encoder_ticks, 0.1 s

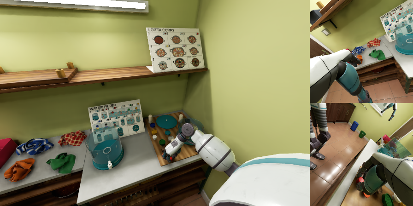R joints 1 39 10 107 75 -86 -76, 454 -399 34, 10 -2 -99, 18 98 0, 15, tips 21 37 153, 34 72 155, 9 73 154. L joints 22 64 -8 129 50 -81 38, 550 372 286, 0 0 -100, -100 0 0, 119, tips 21 13 152, 30 -130 154, 6 -130 154. Torso joints 557. Base. Head -33 31. Camera 119 -49 761, 72 -47 -52, -55 -84 0
2056,2495,2156,3271,2904,1073,1185,15,21,37,153,34,72,155,9,73,154,2296,2775,1960,3516,2612,1126,2484,119,21,13,152,30,-130,154,6,-130,154,557,0,0,2048,1671,2401

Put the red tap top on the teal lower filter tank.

2060,2497,2157,3295,2904,1062,1211,0,22,46,151,33,67,153,9,70,153,2294,2775,1959,3514,2612,1127,2483,119,21,13,152,30,-130,154,6,-130,154,558,0,0,2048,1671,2401
